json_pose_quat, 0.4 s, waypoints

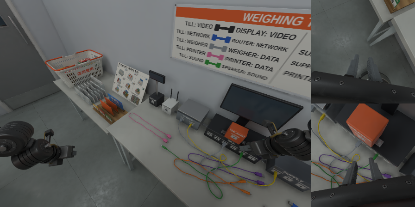R 412 -427 149, 41 7 -91, 17 -99 0, 30. L 402 414 109, 42 7 -91, 17 -98 0, 23. Base. Head 0 42. Camera 134 0 683, 74 0 -67, 0 -100 0
{"right": {"position": [0.412, -0.427, 0.149], "rotation": [0.019, -0.973, -0.084, -0.214], "gripper": 0.030}, "left": {"position": [0.402, 0.414, 0.109], "rotation": [0.019, -0.972, -0.085, -0.216], "gripper": 0.023}, "base": [0.000, 0.000, 0.000], "head": [0.000, 0.737]}

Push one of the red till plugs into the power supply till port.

{"right": {"position": [0.412, -0.429, 0.149]}, "left": {"position": [0.402, 0.412, 0.110], "rotation": [0.020, -0.972, -0.086, -0.216]}, "base": [0.000, 0.000, -0.143]}
